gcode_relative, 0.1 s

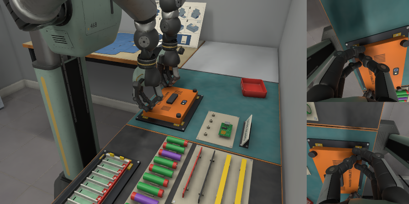R 359 -101 53, -2 0 -100, -99 -15 2, 9, tips 0 -11 144, 23 -4 142, 0 15 147, -23 -4 142. L 360 95 53, -3 2 -100, 93 -36 -3, 9, tips 0 10 144, 23 8 141, 0 -16 147, -23 5 141. Base. Camera 668 -723 467, -36 79 -50, 91 41 -1

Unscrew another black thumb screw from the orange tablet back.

T1 G91 G1 X-0.6 Y0.1 Z-0.6 A0.3 B0.1 C12.9 S0.0
T2 G91 G1 X0.3 Y0.8 Z0.0 A0.2 B-0.2 C12.9 S0.0
